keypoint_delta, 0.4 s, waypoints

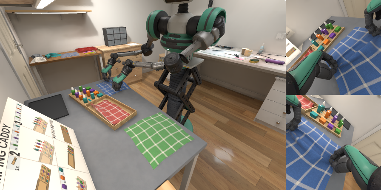R -318 498 1076, 3 100 -4, -74 -1 -68, 0, tips 17 48 121, 25 53 124, 6 50 123, -10 43 56, -22 42 51. L -203 496 910, -5 100 3, 89 3 45, 0, tips 16 -43 122, 25 -54 125, 8 -54 124, -10 -43 56, -22 -42 51. Base. Camera 512, -1 52 85, 100 2 0

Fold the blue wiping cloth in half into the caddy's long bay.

R499496500t502517492i496488495m499493496r500500500l500500500 L500497499500500502500500502t502479490i496513494m498512494r500500500l500500500 B500500499
